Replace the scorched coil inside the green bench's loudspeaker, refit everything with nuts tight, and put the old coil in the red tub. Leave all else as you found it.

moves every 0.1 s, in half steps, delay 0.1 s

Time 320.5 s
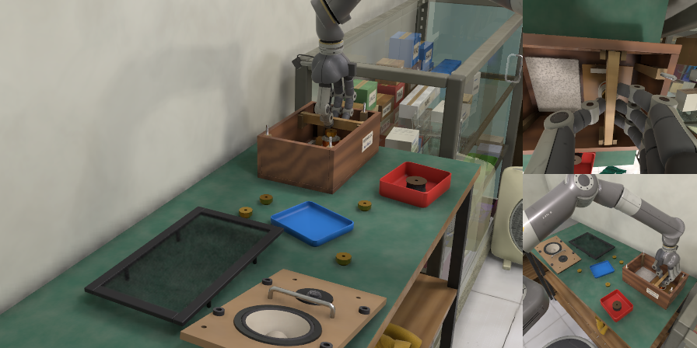C524 R544644658504600506550492586011t500483674i530517677m500517677r470517677e571528572

Rt500498500i500502500m500502500r500502500
Rt500497500i500504500m500504500r500504500
Rt500496500i500505500m500504500r500505500
Rt500493500i500506500m500506500r500506500
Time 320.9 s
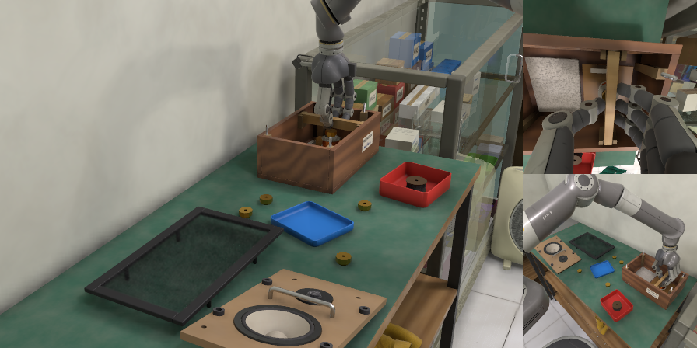C524 R544644658505600506550492586015t500480674i530519677m500519677r470519677e571529572

Rt500494501
Rt500495501i500503501r500503501
Rm500502501
hold
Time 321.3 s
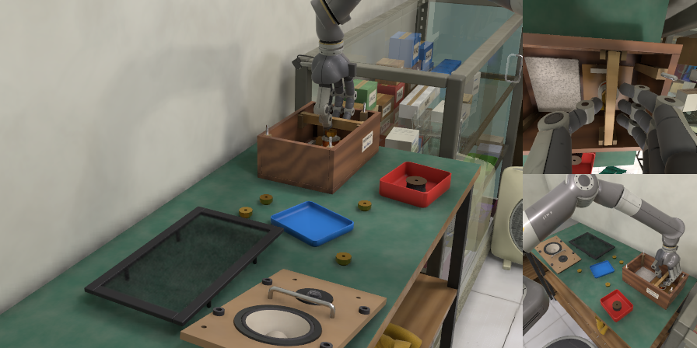C524 R544644658504600506550493586027t500474675i530525678m500524677r470525678e571529572

hold
R500480500
R500462500
R500454500
R502458499
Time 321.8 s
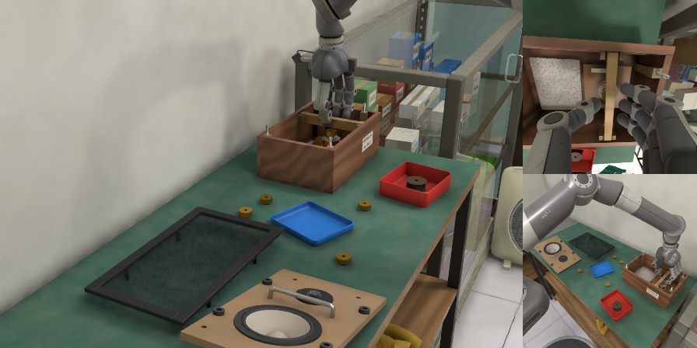C524 R544640658504600506550492586029t500473675i530525678m500526678r470525678e572526571

R500466500
R500478500
hold
R500498500
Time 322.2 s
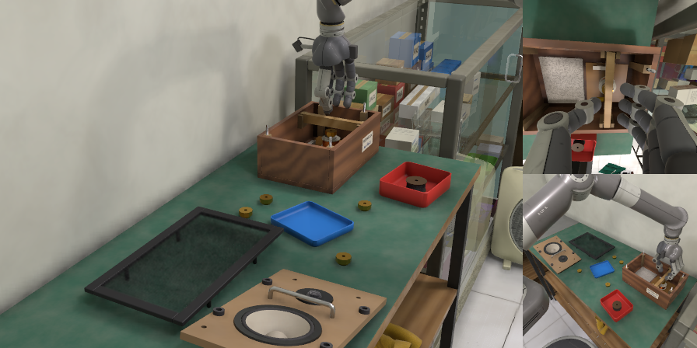C524 R544632658504600506550492586029t500473675i530525678m500526678r470525678e573522570

hold
hold
Rt500496502i500505501m500503501r500505501
Rt500480506i500523504m500519504r500523504
Rt500457507i500560500m500542505r500560500
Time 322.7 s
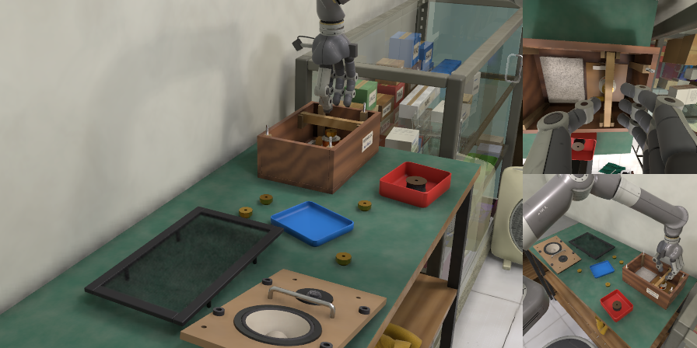C524 R544632658504600506550493586032t500471676i530528679m500527679r470528679e573522570

Rt500443500i500577489m500556500r500577489
Ri500569480m500547495r500569480
Rt500472494i500545478r500545478
Rt500484495
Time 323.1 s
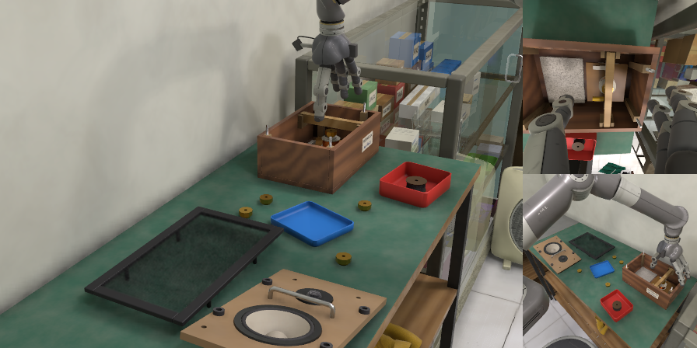C524 R544632658504600506550493586142t500419680i530608669m500584680r470608669e573522570

Ri500511491r500511491
hold
R497486486t500506499m500492500r500503497
R493466461498500501500t500511500m500488500
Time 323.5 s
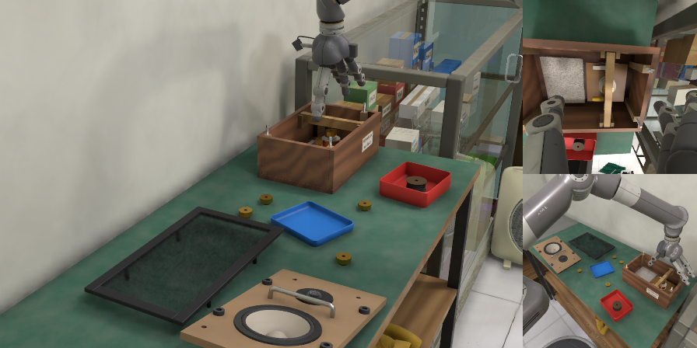C524 R544632658505600506550493586152t500408676i530624658m500590678r470623658e573522570

R489456433496500502500t500511499m500489500
R486464410495500503500t500509499m500489500
R484478399494500501500t500507499m500489500
R484486395494500501500t500507500m500489500
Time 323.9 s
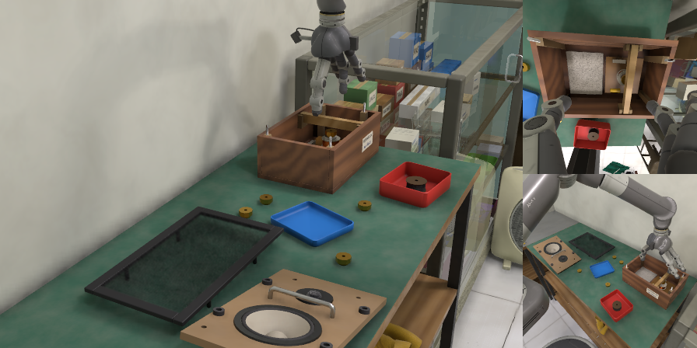C524 R542624642502600503550496586130t500421676i530624657m500574678r470625657e574512560

R483492393t500507500m500489500
R482494391495500503500t500507500m500489500
R482496391t500507500m500489500
R483498393494500501500t500508500m500489500e509474436
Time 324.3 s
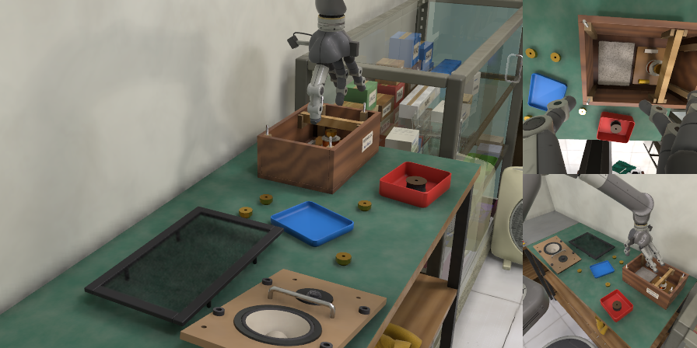C524 R538622618500600501550499586109t500429676i530624657m500561678r470625657e576503545

R481500394494500501500t500508500m500489500
R481500394494498501500t500509500m500488500
R483502393t500509500m500488500
R483502393495500503500t500510500m500488500
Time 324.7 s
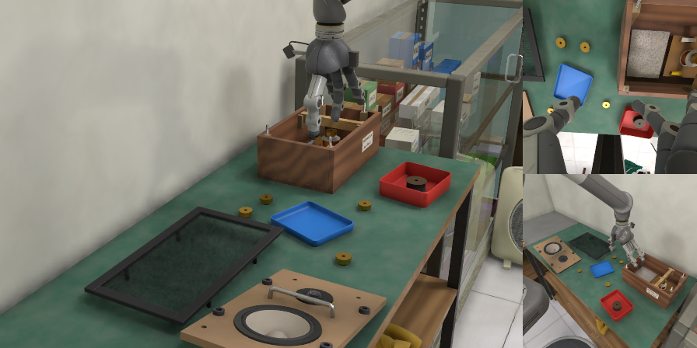C524 R534622595499600497550503587087t500438676i530624657m500548678r470625657e579497531

R481502394495500503500t500510500m500488500
R482502396495500503500t500509500m500488500
R483502393t500509500m500487500
R483502393496500502500t500511500m500493500
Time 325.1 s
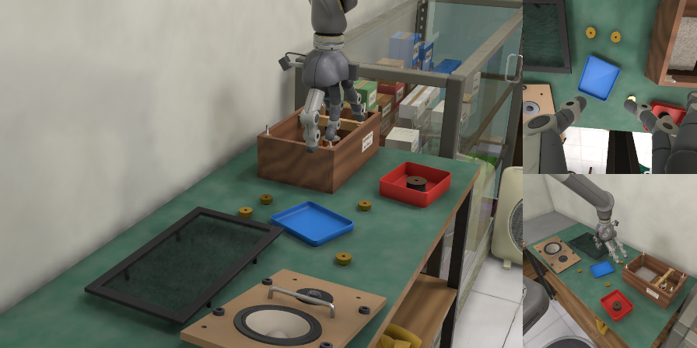C524 R530623571497600494550507586062t500448676i530624657m500533678r470625657e584492520

R482504391495500503500t500512500m500494500
R481504394495500503500t500512499m500496499
R482502396495498503500t500513499
R481502394t500513500m500498500e516500453
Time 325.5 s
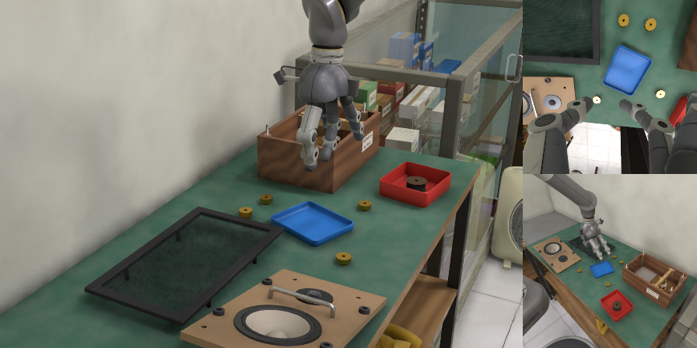C524 R526624547495600491550510586042t500460676i530624657m500526678r470625657e588490509

R483504393496500502500t500505500e515504451
R483508393495500503500t500507498i500497502m500486496r500497503e514504458
R484510395495500503500t500503500i500501500m500499500r500501500
R482510396495500503500t500509498i500499501m500490497r500498502
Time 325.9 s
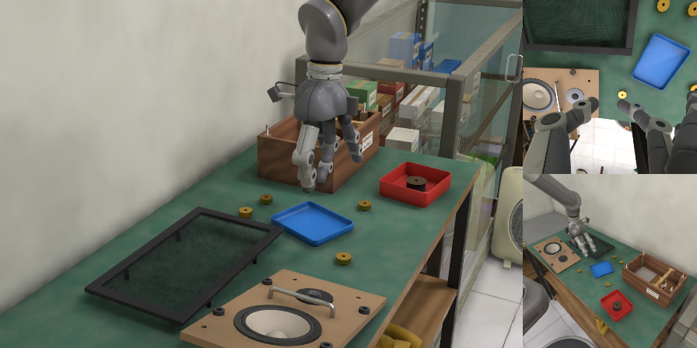C524 R522625524493599489549513586026t500470675i530623658m500519677r470624658e592490499

R481514394495500503500t500518495i500496504m500481492r500496504
R481518394495500503500t500502500i500501499m500506501r500500499
R483524398495500503500t500497502r500503497
R485530401493500504500i500503497
